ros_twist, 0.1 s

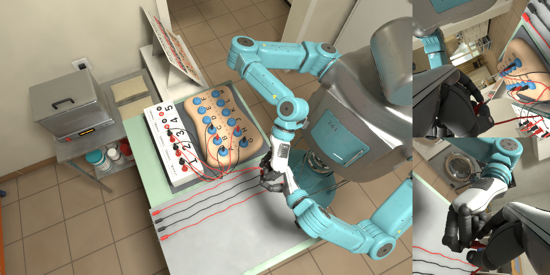R 482 -42 1130, 37 -17 -91, 53 85 6, 15, tips 15 26 124, 15 68 126, 6 43 74. L 484 -49 1105, 48 -78 -40, 85 52 2, 1, tips 19 -34 106, 19 -56 107, 7 -45 63. Base. Camera 757 87 1896, -22 -39 -89, -83 56 -3

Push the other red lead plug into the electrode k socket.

right_twist: {linear: {x: 0.013, y: -0.001, z: -0.004}, angular: {x: -0.06, y: 0.07, z: 0.00}}
right_gripper: {position: 0.012}
right_thumb: {thumb_x: 0.001, thumb_y: 0.023, thumb_z: -0.003}
right_index: {index_x: 0.005, index_y: -0.043, index_z: 0.008}
right_middle: {middle_x: 0.000, middle_y: 0.000, middle_z: 0.000}
left_twist: {linear: {x: 0.000, y: 0.000, z: 0.000}, angular: {x: 0.00, y: 0.00, z: 0.00}}
left_gripper: {position: 0.000}
left_thumb: {thumb_x: 0.000, thumb_y: 0.000, thumb_z: 0.000}
left_index: {index_x: 0.000, index_y: 0.000, index_z: 0.000}
left_middle: {middle_x: 0.000, middle_y: 0.000, middle_z: 0.000}
cmd_vel: {linear: {x: 0.000, y: 0.000}, angular: {z: 0.00}}
